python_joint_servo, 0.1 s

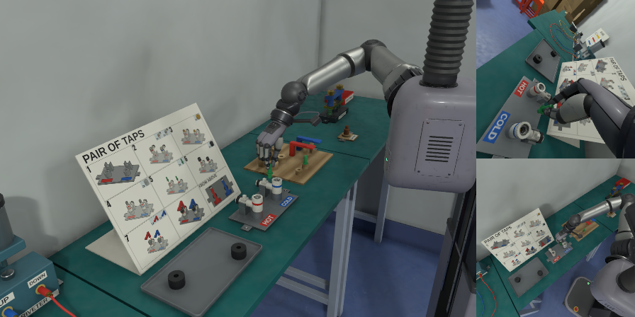R joints 125 75 46 129 -85 -38 -9, 405 -133 133, 2 2 -100, 55 83 3, 0, tips 13 29 105, 13 47 106, 5 37 56, -8 35 50. Torso joints 767. Base. Camera 228 861 639, 23 -87 -43, -97 -25 -3
arm.servo_j([2.179, 1.315, 0.795, 2.258, -1.487, -0.669, -0.150])
arm.gripper.move(0.000)
arm.move_thumb(0.013, 0.029, 0.105)
arm.move_index(0.013, 0.047, 0.106)
arm.move_middle(0.005, 0.037, 0.056)
arm.move_ring(-0.008, 0.035, 0.050)
torso.move(0.767)
base.move(0.000, 0.000, 0.000)

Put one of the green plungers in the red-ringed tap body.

arm.servo_j([2.136, 1.089, 0.815, 2.230, -1.590, -0.541, 0.099])
arm.move_thumb(0.013, 0.036, 0.103)
arm.move_index(0.014, 0.041, 0.104)
arm.move_ring(-0.008, 0.034, 0.050)
